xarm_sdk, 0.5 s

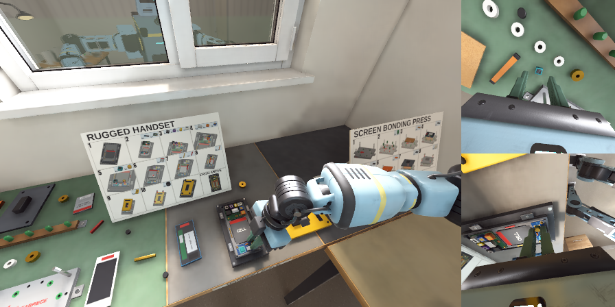R 373 -78 36, -8 34 -94, -97 -25 -1, 11. L 310 611 46, 0 1 -100, 60 -80 -1, 40. Base. Head -3 41. Camera 188 -5 538, 75 -4 -66, -5 -100 0
right.set_servo_cartesian([372.7, -78.3, 36.4, -179.2, 20.4, -75.1])
right.set_gripper_position(83)
left.set_servo_cartesian([309.9, 611.3, 46.2, -179.6, -0.2, 36.8])
left.set_gripper_position(309)
base.move(0.0, 0.0, 0.0)
head.move(-2.9, 41.2)

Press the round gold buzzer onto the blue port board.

right.set_servo_cartesian([372.7, -79.5, 38.4, -179.6, 20.1, -75.3])
right.set_gripper_position(1)
left.set_servo_cartesian([311.5, 611.5, 46.0, -179.6, -0.2, 36.8])
base.move(0.1, 0.0, 0.0)
